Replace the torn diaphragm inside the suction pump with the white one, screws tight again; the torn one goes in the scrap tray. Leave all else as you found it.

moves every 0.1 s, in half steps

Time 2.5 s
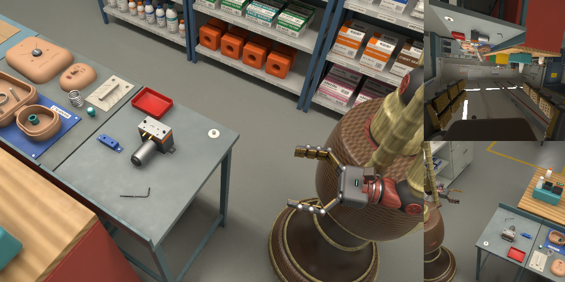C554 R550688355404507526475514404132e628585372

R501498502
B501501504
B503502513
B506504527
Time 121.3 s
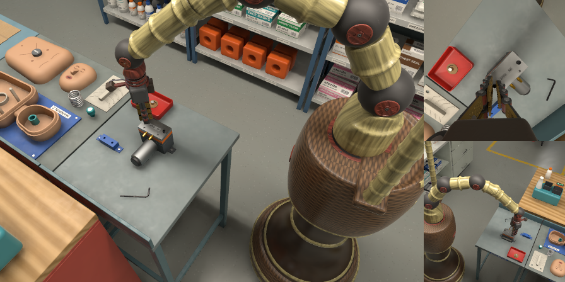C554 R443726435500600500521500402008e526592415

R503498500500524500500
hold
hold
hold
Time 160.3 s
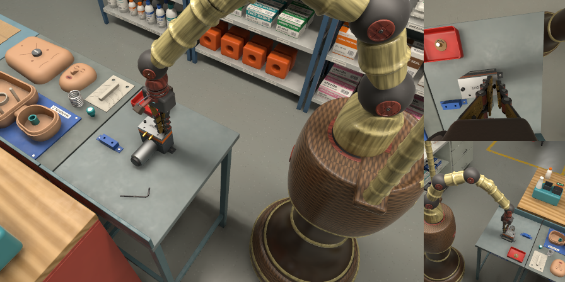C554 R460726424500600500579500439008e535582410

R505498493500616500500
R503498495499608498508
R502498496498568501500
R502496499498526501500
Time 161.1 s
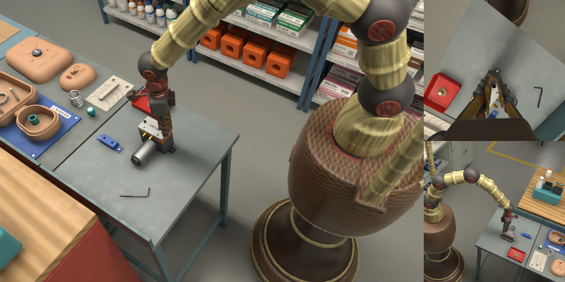C554 R461727423500600500506500400016e535582409

R504496505500450500500
R502496506500408500500
R499496506500388500500
R498498504500384500500
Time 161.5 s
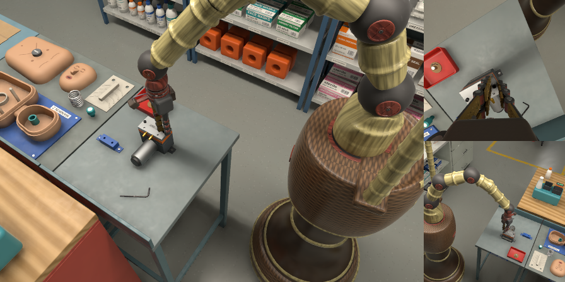C554 R461727423500600500559500419016e535582410

R498496504500382500500
R498496504500382500500
R497496503498384501500
R496496501498384501500
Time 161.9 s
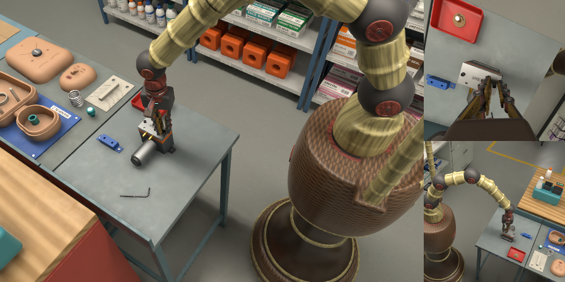C554 R460727424500600500600500493016e534583410

R497496500500384500500
R499496498501384502500
R497496497501382502500
R499496496500382500500
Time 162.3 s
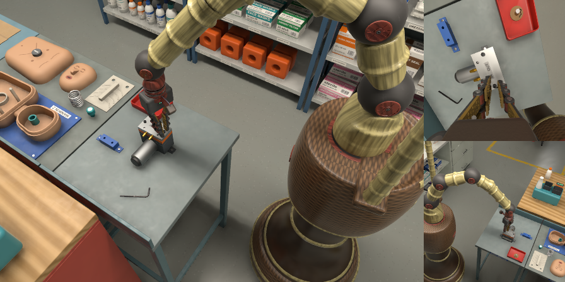C554 R458727424500600500577500564016e534583410

R499496496500384500500
R501498494500384500500
R503498495500384500500
R505496496500384500500
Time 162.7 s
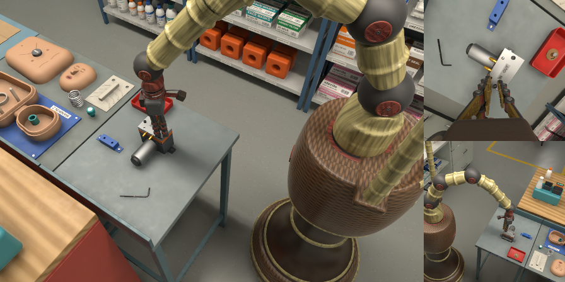C554 R458727422500600500500500600016e533583409

R505496496500382500500
R506496495500382500500
R507496497500384500500
R507496499501384502500
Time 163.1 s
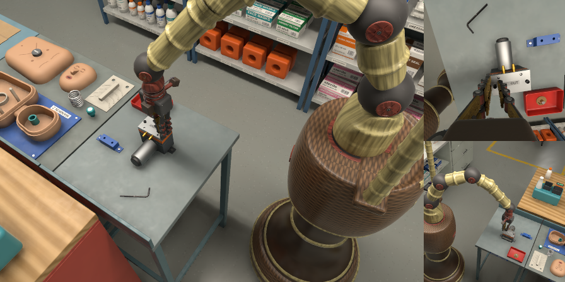C554 R459727421501600500423501564016e534583409

R508496501501384502500
R510496500500384500491
R508496501500382500500
R507498502500390500500
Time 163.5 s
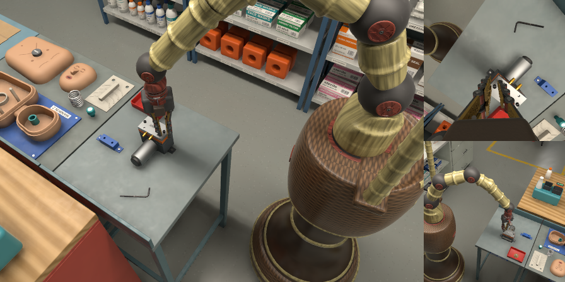C554 R460726421500600500401500483016e534582408

R505498503500432500500
R504496502500476500500
hold
hold
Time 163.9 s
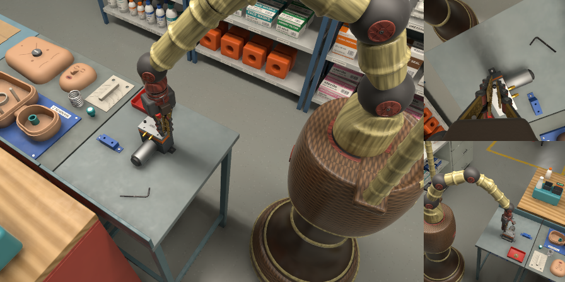C554 R460727421500600500417500444009e535582409

hold
R503496500500500500497
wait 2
R500496500500548500500
R499496498498598501500
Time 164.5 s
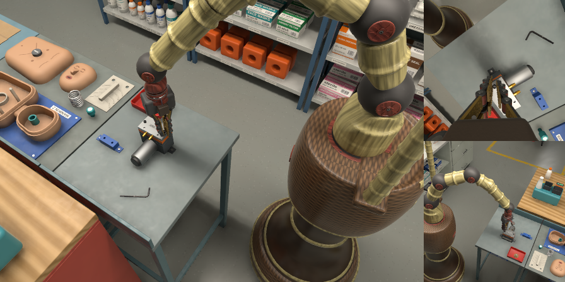C554 R460727421500600500406500466008e534582409

R497496500498616501500
R497496500500616500500
R497496503500616500500
R497496503500618500500
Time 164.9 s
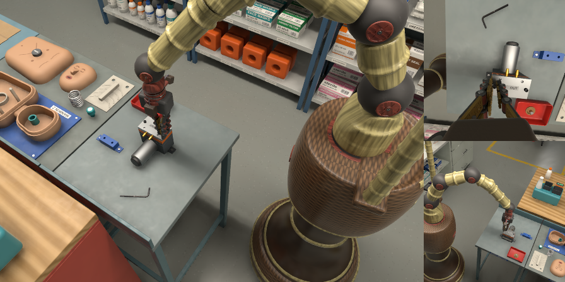C554 R459727421500600500408500540008e534583409

R498496504498618501500
R501496504498616501500
R501496504500616500500
R502496506500618500500
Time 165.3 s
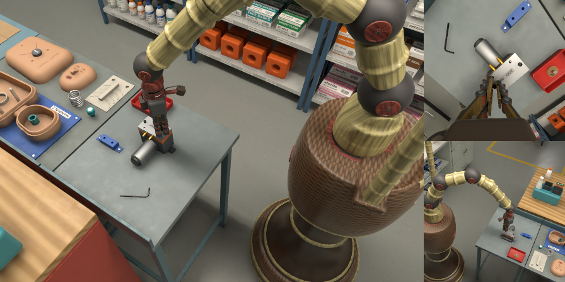C554 R458727422500600500483500598008e533583409

R504496505500618500500
R505496506498616501500
R507496505498616501500
R508496504500616500500
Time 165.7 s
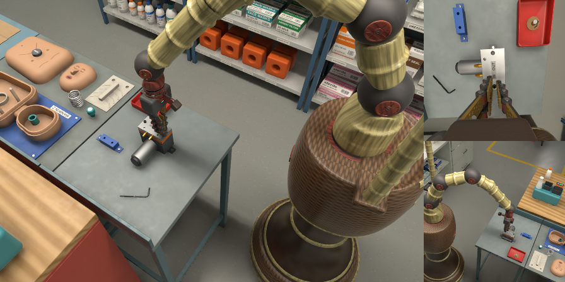C554 R458727424500600500564500577008e533583410

R507496502500616500500
R508496501500618500500
R508496501498618501500
R509496498498616501500
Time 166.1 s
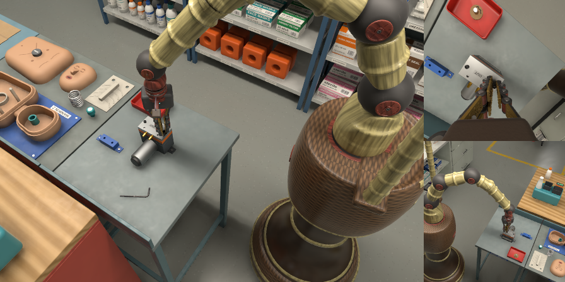C554 R459727424500600500600500500008e534583410

R509496498499616498500
R507496497499616498500
R506496495498616501500
R506496495498616501500
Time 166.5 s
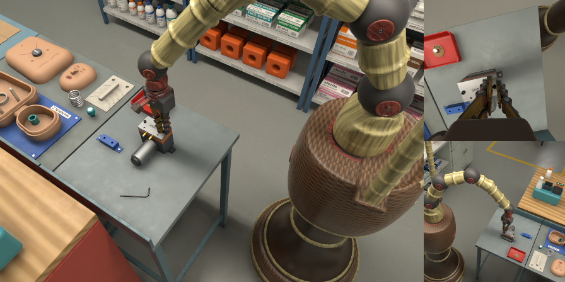C554 R461727424500600500564500423008e535582410

R505496493500618500500
R503496495500610500507
R502496496500568500500
R502496499498524501500
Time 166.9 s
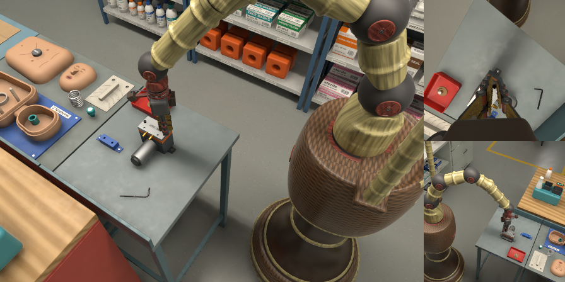C554 R461727423500600500508500400008e535582409

hold
hold
hold
R504496502500492500500
